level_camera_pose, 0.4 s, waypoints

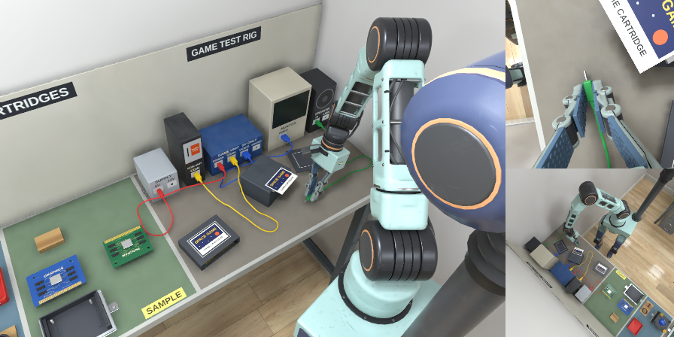R 209 932 767, -18 97 -15, -63 0 78, 11. Base. Camera 965, 2 73 68, 100 -3 0
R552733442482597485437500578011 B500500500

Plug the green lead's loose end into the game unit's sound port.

R553721447480597490456500590000
